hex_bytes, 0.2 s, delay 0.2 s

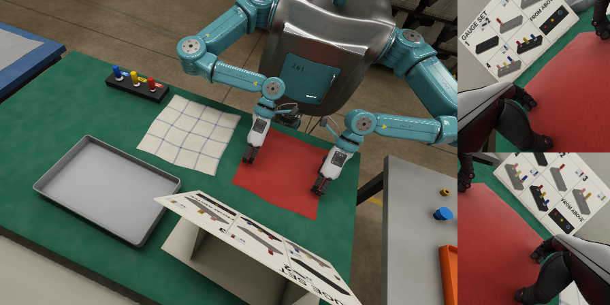R 148 671 442, -1 100 -1, -43 -1 -90, 64, tips 15 7 124, 21 86 125, 4 86 125. L 358 671 344, 0 100 -1, 43 1 90, 63, tips 15 -7 124, 21 -86 126, 4 -86 125. Base. Camera 686, 8 84 54, 100 -9 0

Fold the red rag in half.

7FF8017F38008008005618008008008008008008008008007FE8007E58008008005187FA8107FE80A7ED7F3800800800800800800
